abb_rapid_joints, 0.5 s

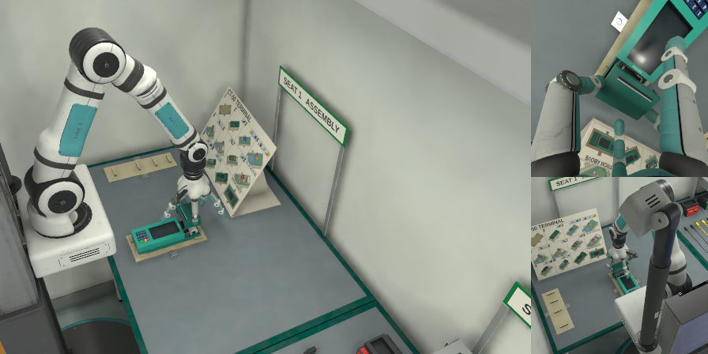R joints -7 20 131 0 29 -65, 442 50 92, -1 0 -100, 32 95 0, 77, tips 0 -47 147, 97 -32 142, 29 42 147, -24 33 146, -90 -29 145. Torso joints 697. Base. Camera 46 -1010 1182, 40 66 -64, 88 -47 7
MoveAbsJ [-7.3,19.9,131.3,0.3,29.0,-64.5], vmax, fine, tool0;
g_MoveTo 76.6;
Set_thumb [0.0,-46.7,146.6];
Set_index [96.7,-31.5,142.1];
Set_middle [29.0,41.9,146.8];
Set_ring [-24.3,33.2,145.6];
Set_little [-89.5,-29.2,145.2];
Set_torso [697.1];
Set_base [0.0,0.0,0.0];

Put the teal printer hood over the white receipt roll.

MoveAbsJ [-6.9,20.5,132.0,0.6,27.2,-65.7], vmax, fine, tool0;
g_MoveTo 61.7;
Set_thumb [0.0,-39.8,145.3];
Set_index [100.6,-32.7,139.8];
Set_middle [24.3,31.8,145.4];
Set_ring [-24.7,34.0,145.5];
Set_little [-89.3,-29.2,145.3];
Set_base [-0.1,0.1,0.0];
